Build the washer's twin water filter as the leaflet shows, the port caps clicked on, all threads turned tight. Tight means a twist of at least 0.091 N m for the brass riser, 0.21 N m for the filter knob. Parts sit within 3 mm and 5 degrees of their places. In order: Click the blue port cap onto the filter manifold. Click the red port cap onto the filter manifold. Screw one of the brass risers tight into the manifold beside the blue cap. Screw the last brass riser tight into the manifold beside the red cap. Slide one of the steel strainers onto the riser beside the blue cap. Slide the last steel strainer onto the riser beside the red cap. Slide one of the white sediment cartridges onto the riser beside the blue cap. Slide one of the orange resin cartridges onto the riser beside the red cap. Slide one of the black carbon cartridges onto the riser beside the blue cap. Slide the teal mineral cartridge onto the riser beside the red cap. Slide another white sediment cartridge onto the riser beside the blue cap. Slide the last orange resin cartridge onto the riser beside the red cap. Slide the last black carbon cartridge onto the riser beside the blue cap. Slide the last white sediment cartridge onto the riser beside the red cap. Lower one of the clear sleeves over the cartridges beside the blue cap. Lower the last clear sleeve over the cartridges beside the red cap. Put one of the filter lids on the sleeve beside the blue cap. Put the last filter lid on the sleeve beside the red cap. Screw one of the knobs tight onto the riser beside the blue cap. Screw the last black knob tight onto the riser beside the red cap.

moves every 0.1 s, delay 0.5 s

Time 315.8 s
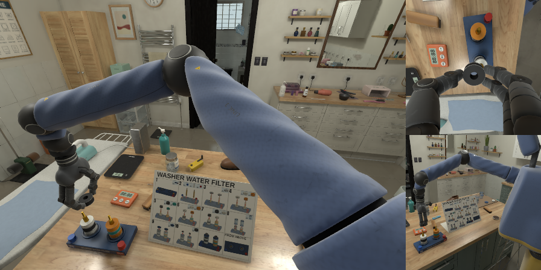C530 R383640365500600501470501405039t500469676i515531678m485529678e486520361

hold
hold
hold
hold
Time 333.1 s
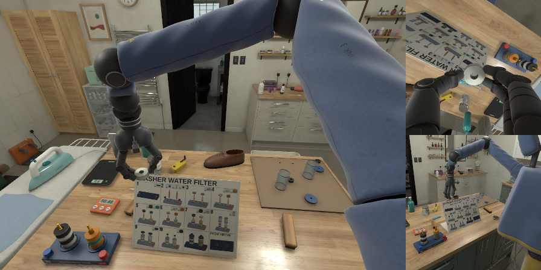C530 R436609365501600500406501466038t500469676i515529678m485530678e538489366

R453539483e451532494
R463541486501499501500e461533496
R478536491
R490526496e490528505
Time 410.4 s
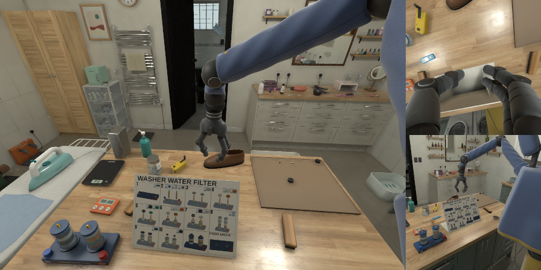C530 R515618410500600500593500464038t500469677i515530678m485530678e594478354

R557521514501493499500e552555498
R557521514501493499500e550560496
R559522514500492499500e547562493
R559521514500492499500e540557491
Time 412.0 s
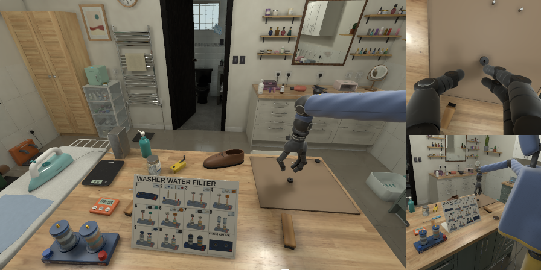C530 R616664438500600499600501509038t500469677i515530678m485530678e649535343

hold
hold
hold
hold
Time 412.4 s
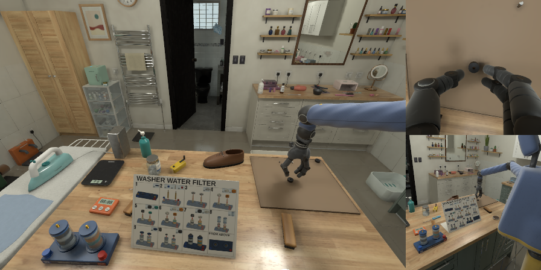C530 R620672439500600500599500510038t500469677i515530678m485530678e649541343

hold
R498498498
R498497498
hold
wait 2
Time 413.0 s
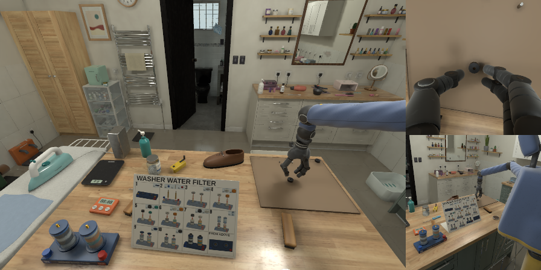C530 R620672440500600500599500510038t500469677i515530678m485530678e649540344

R499506499
R499514499
R499518499
R499517500
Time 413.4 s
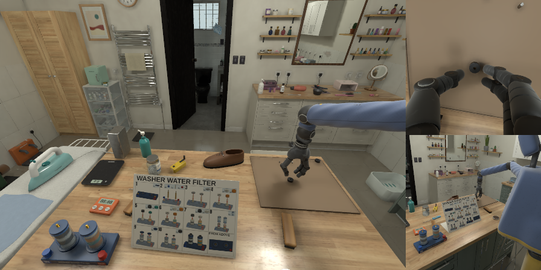C530 R620671440500600500599500510038t500469677i515530678m485530678e649540344

R500513499
R499509498
R499503498
hold
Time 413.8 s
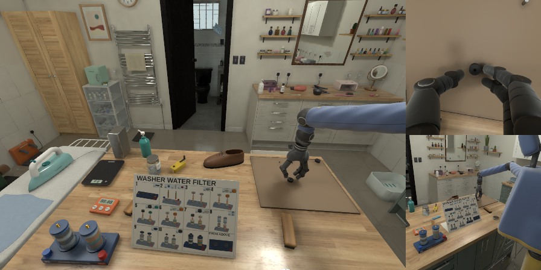C530 R620677440500600500599500510038t500469677i515530678m485530678e648543345

hold
Rt500505500i500495500m500495500
hold
Rt500505500i500495500m500495500
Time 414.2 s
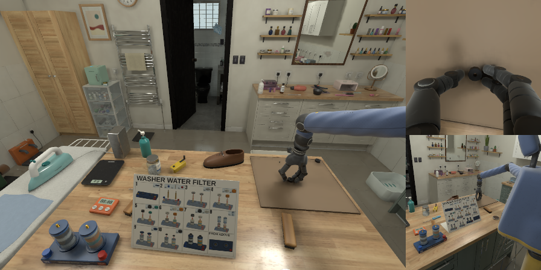C530 R620682440500600500599500510038t500469677i515530678m485530678e647545346

Rt500505500i500495500m500495500
Rt500505500i500495500m500495500
Rt500505500i500495500m500495500
Rt500500499i500499500m500495500
Rt500503499i500497499m500498499
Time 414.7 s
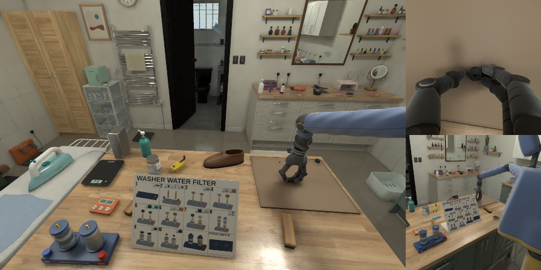C530 R620682440500600500599500510030t500473677i515526678m485526678e647545346

Rt500508497i500494498m500495498
Rt500512496i500492497m500493497
Rt500509497i500494498m500494498
Ri500493498
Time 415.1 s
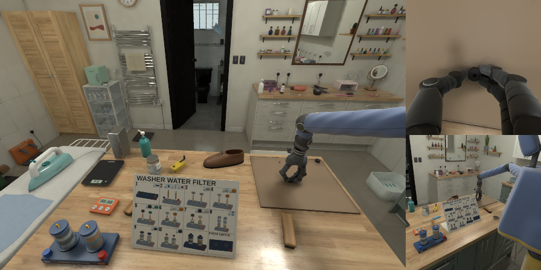C530 R620682440500600500599500510022t500477677i515522679m485521679e647545346

hold
Rm500493498
Rt500509497
R498493499
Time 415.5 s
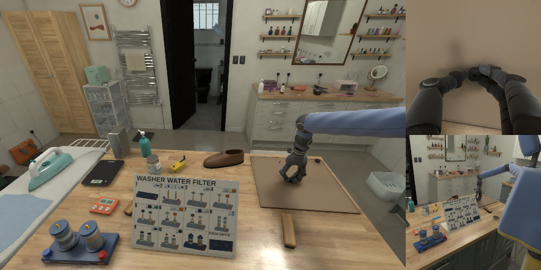C530 R620682440500600500599500510019t500479676i515521678m485520678e647545346

R495484499500499500500
R481480499500498500500m500492497
R462481500500496500500t500510497i500492497
R446485501500495500500
R438488501500494500500e474494522
R434489501500494500500e470493524
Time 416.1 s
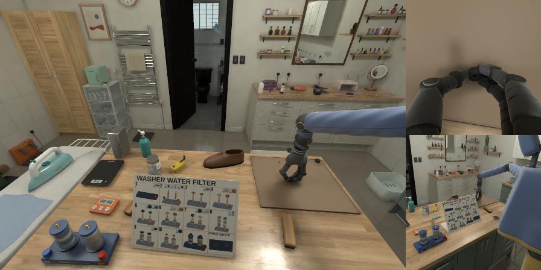C531 R619679440500600500599500511019t500479676i515521678m485520678e647544345

R435489501500494500500t500511496e468494524
R436489500500493500500m500492497
R435488500500493500500
R435489501500493501500i500492497m500491497
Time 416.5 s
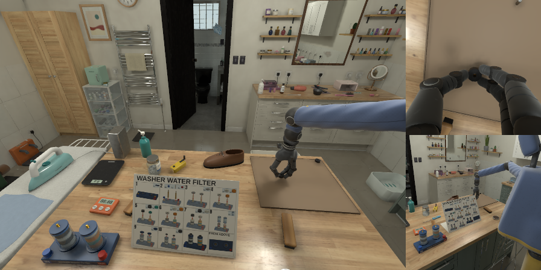C530 R598673440500600500598500518019t500479676i515521678m485520678e641540351

R435489501500492501500
R435489500500492500500
R435490500500492500500e455495522
R435489500500492501500
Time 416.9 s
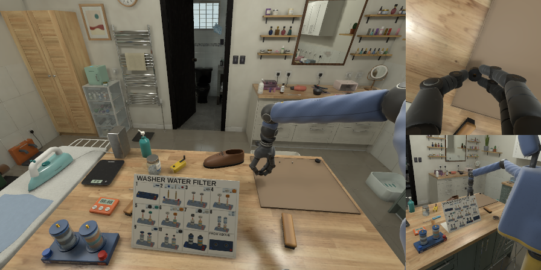C530 R570669441501600500596499528019t500479676i515521678m485520678e627537360

R435488500500492501500
R435489498500492500500
R435490497500492500500
R435489496500492501500
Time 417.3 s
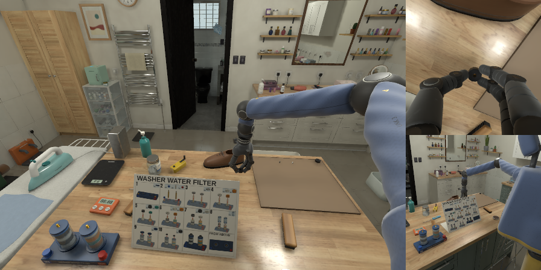C531 R541665441500600500592499539019t500479676i515521678m485520678e610534369

R435488493500492501500
R436488491500492500500e449495509
R436488489501491500500
R436488486501491500500
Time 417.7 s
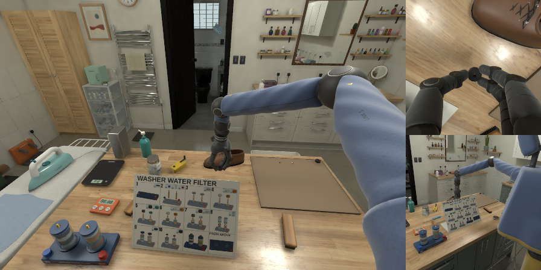C531 R513661441500600500586500550019t500479676i515521678m485520678e590533376

R437489484500492500500
R438489482500492500500
R438489479500491501500
R439488476500491501500
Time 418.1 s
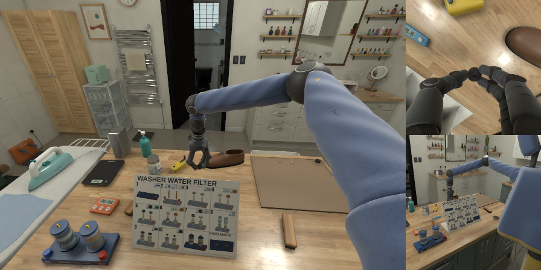C531 R485656437500600500579500561019t500479676i515521678m485520678e568530380

R441489473500492500500
R442489470500492500500
R444489466500492500500
R446489462500492500500
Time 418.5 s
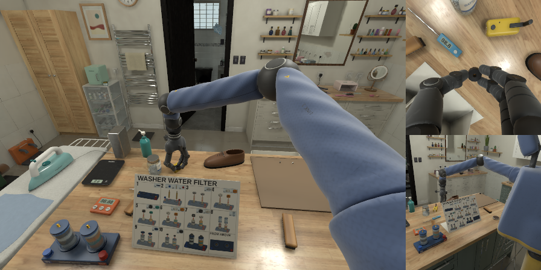C531 R457652430500600500570500571019t500479676i515521678m485520678e547528380

R448489460500492500500
R451489457500492501500
R453490454500492501500
R455490453500493500500
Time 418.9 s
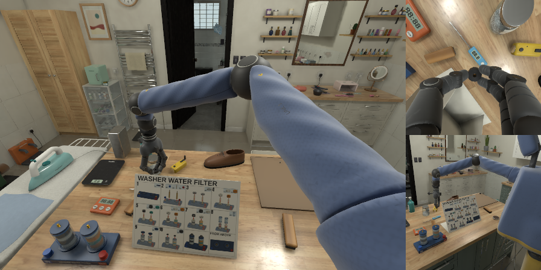C531 R432648417500600500561500579019t500479676i515521678m485520678e528526377

R457490451500493500500
R457490449500492500500
R458491449500493500500
R457491449500493501500
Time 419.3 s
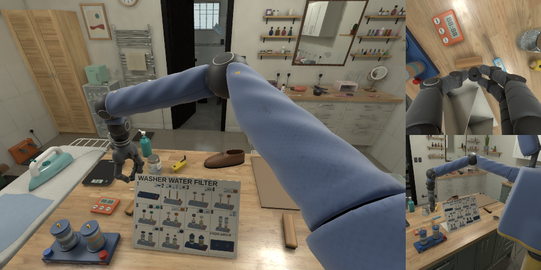C530 R411644399500600500551500586019t500479676i515521678m485520678e511524373

R457490450500493501500
R459491451499494500500
R460493453499494500500
R467499460500495500500
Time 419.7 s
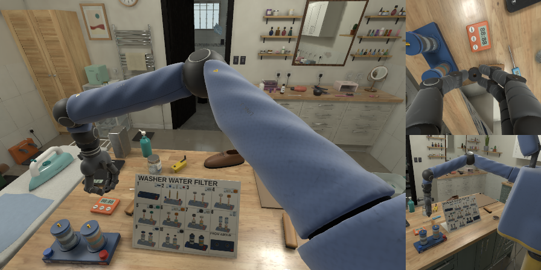C530 R392640377500600500541500591019t500479676i515521678m485520678e496521366

R478507473500497500500
R489510485
R497505495
R501500499500500501500
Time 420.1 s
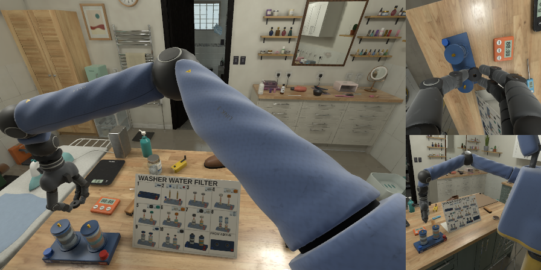C530 R372637354500600500530500595019t500479676i515521678m485520678e479520356

hold
hold
hold
hold
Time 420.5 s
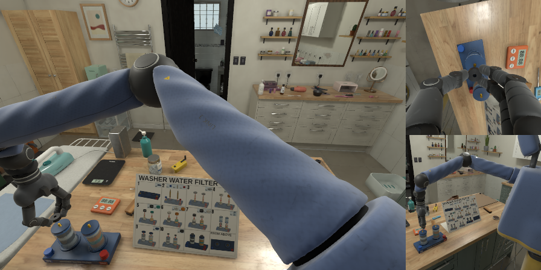C530 R368640348500600500529500596019t500479676i515521678m485520678e472522352

hold
hold
hold
hold
R501499499
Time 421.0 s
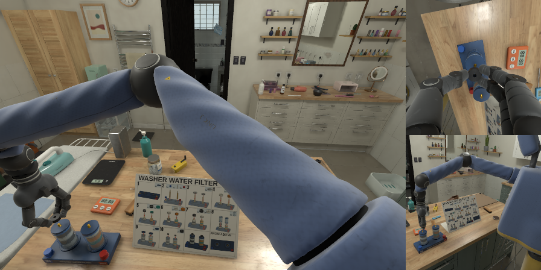C530 R368640348500600500529500596019t500479676i515521678m485520678e472522352

R502499500
R502499500
hold
R501499499
hold
R501500499
R498505500
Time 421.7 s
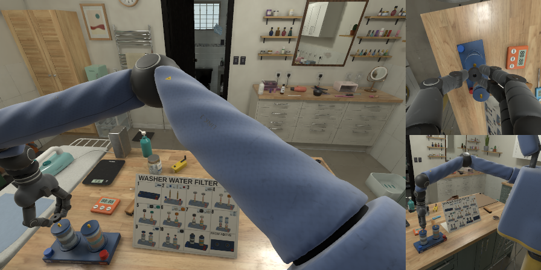C530 R368640348500600500529500596019t500479676i515521678m485520678e473522352

R495512500
R495514500
R497512499
R499508499
R501506499t500512496i500493498
R501505499501500501500
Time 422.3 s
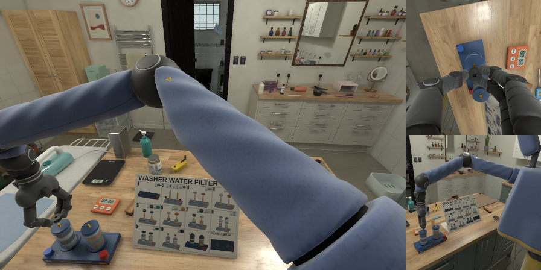C530 R367642349500600500529500596019t500479676i515521678m485520678e471525352

R501504499
hold
R501501499
hold
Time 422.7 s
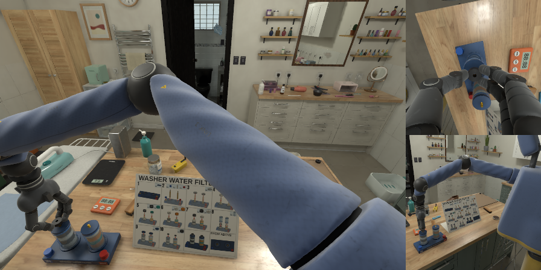C530 R366647349500600500529500596019t500479676i515521678m485520678e470528352

hold
R501501499500512499500
R501501499500526499500
R500501500500538500500
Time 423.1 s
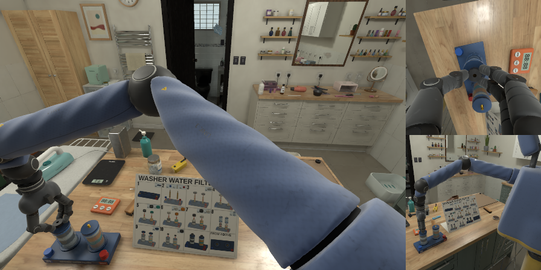C530 R366649349499600500529500596019t500479676i515521678m485520678e470528352

R500501500499547500500
R501501500499551500500
R501501500500551500500
R501501500500550500500
R501501500500550500500
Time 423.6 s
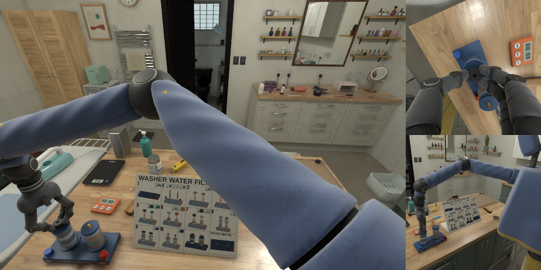C530 R366649349500600501567500574019t500479676i515521678m485520678e470532353

R501501500500550500500
R502501500499549500500
R502501500499549500500
R502501500500548499500e499510500
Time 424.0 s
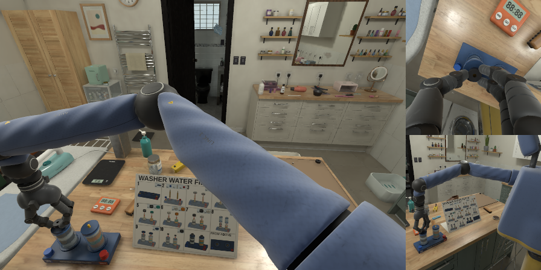C530 R365649349500600500599500517019t500479676i515521678m485520678e471541355

R502501499500547499500e498504499
R502501499500547500500e500503499
R502501499500547500500e500503500
R503501499500546500500e500504500
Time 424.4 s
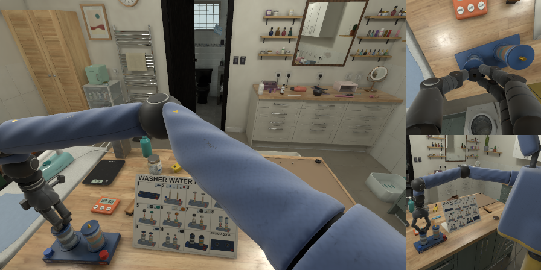C530 R365649350499600500584500445019t500479676i515521678m485520678e472548356

R502501499499547500500e501502501
R502501498499547500500e501502501
R502501498500547500500e500502500
R502501498500547499500e499503500
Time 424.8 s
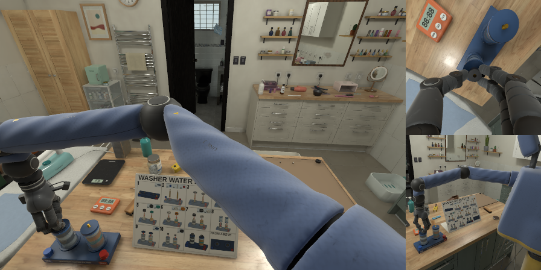C530 R366648350500600500528501404019t500479676i515521678m485520678e472548356

R502501498499547499500e499504500
R501501498499546500500e500502500
R501501498500546500500e501502501
R502501497500547500500e499503499
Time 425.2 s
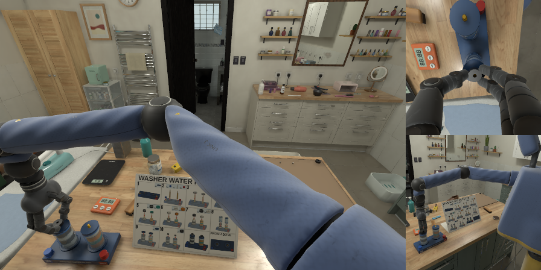C530 R366649350499600500458500409019t500479676i515521678m485520678e473549357

R501501497500547500500e499502500
R500501498500547500500e499502499
R500501498499546500500e499503498
R500501498499546500500e499503499
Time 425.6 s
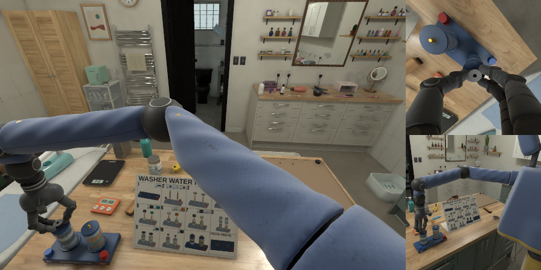C530 R367649350500600500406500466019t500479676i515521678m485520678e473549357

R500500498500545500500e499500499
R500501498500540500500e496490497
R500500498500531500500t500508497i500494499m500493498e496479496
R500501499500516500500t500503499i500498499m500497499e496481496
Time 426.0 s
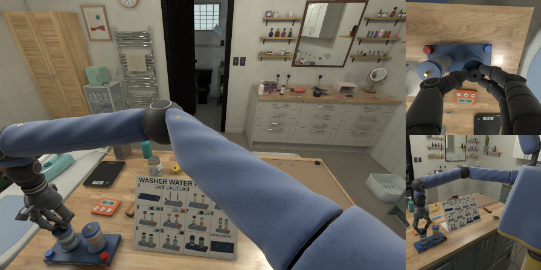C530 R367649350500600500404500528018t500479676i515521678m485520678e473548357

R501500499500500500500t500499500i500501500m500501500e496487496
R501501500499486500500t500498500i500502500m500502500e498482496
R501500500500474500500t500497500i500503500m500503500
R500498499500462500500t500496500i500504500m500504500
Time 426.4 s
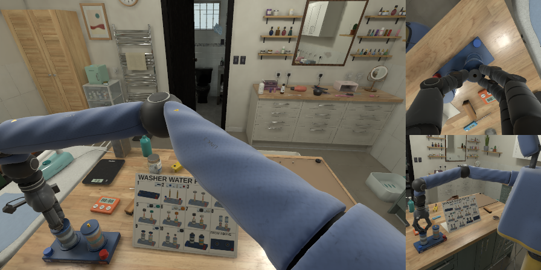C530 R367650349500600501436500577019t500479676i515521678m485520678e472544356

R500498499500455500500t500494500i500505500m500505500e498483495
R501498500500455500500t500495500i500503500m500504500
R501498499500457500500t500497500
R500498499500457501500
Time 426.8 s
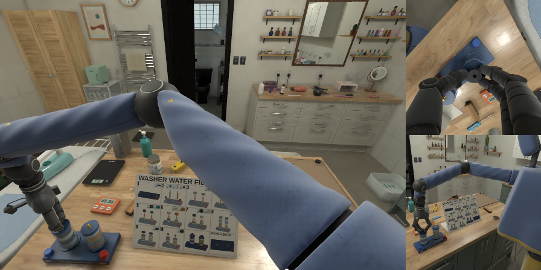C530 R367650349500600500424500564024t500476677i515523678m485522678e471535354

R500498500500453501500t500501500
R500499500500450500500
R500499499501448500500
R500498499501449500500
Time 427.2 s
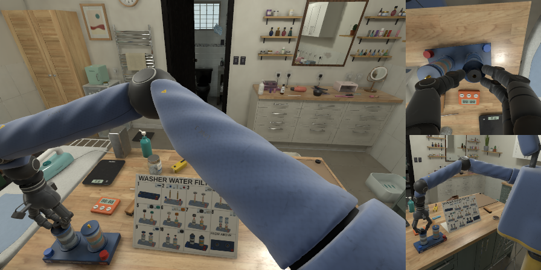C530 R367650349501600500400501503034t500470677i515527678m485527678e469528352

R500498499500454500500
R500498500500458500500e497494495
R501499500500460501500e500502501
R501499499500461501500e501503502
